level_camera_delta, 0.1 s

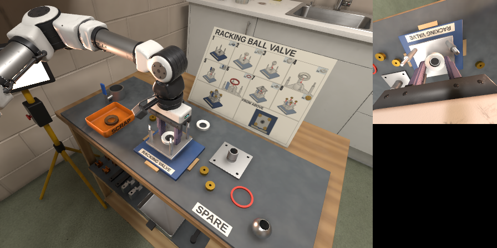R -30 423 397, 0 100 0, -80 0 60, 47. Camera 504, 3 69 73, 100 -5 0

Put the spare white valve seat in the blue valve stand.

R500503500500500500494
